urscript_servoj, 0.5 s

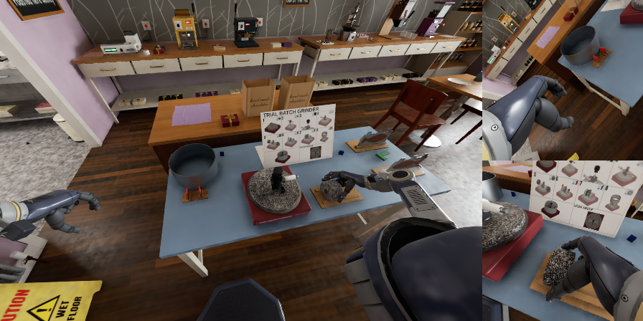R joints 92 62 -88 54 114 -65 -42, 417 -509 64, 0 50 -86, 100 0 0, 96, tips 15 -13 123, 23 101 126, 6 106 126, -10 40 66, -21 40 59. L joints 85 47 -50 110 66 -99 -20, 398 380 238, 0 0 -100, -94 34 0, 49, tips 15 -15 125, 24 -79 125, 6 -79 125, -10 -40 66, -21 -39 60. Torso joints 627. Base. Camera 110 -18 688, 67 -15 -73, -21 -98 0
servoj([1.5970, 1.0803, -1.5388, 0.9404, 1.9888, -1.1279, -0.7363]) # right
rq_move(0) # right
set_thumb([0.015, -0.013, 0.123]) # right
set_index([0.023, 0.101, 0.126]) # right
set_middle([0.006, 0.106, 0.126]) # right
set_ring([-0.010, 0.040, 0.066]) # right
set_little([-0.021, 0.040, 0.059]) # right
servoj([1.4837, 0.8193, -0.8701, 1.9228, 1.1520, -1.7230, -0.3530]) # left
rq_move(124) # left
set_thumb([0.015, -0.015, 0.125]) # left
set_index([0.024, -0.079, 0.125]) # left
set_middle([0.006, -0.079, 0.125]) # left
set_ring([-0.010, -0.040, 0.066]) # left
set_little([-0.021, -0.039, 0.060]) # left
set_torso([0.627])
set_base([0.000, 0.000, 0.0000])

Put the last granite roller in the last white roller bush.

servoj([1.5885, 1.0643, -1.5348, 0.9181, 1.9832, -1.1237, -0.7566]) # right
set_thumb([0.015, -0.004, 0.125]) # right
set_index([0.024, 0.105, 0.125]) # right
set_middle([0.006, 0.102, 0.126]) # right
set_little([-0.022, 0.040, 0.058]) # right
rq_move(123) # left
set_thumb([0.015, -0.014, 0.125]) # left
set_middle([0.006, -0.079, 0.126]) # left
set_ring([-0.010, -0.040, 0.065]) # left
set_base([0.000, 0.000, 0.0001])
